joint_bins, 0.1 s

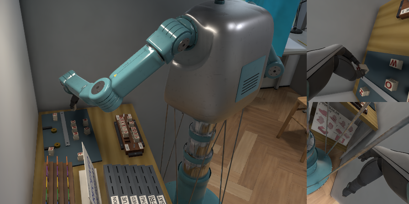R joints -32 29 -29 120 5 -49 -2, 161 -151 -5, -11 -10 -99, 76 63 -15, 96, tips 15 -12 123, 21 106 124, 4 106 125. L joints 20 50 -27 81 75 -45 -63, 487 382 88, 24 17 -95, -56 83 0, 5, tips 15 -33 124, 15 -62 125, 7 -44 64. Torso joints 432. Base. Camera -578 987 869, 57 -63 -53, -71 -70 7

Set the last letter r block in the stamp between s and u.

128 128 128 128 128 128 128 255 128 128 128 128 128 128 128 128 128 116 135 129 143 138 126 113 0 128 128 128 128 128 128 128 127 127 128 128 128 128
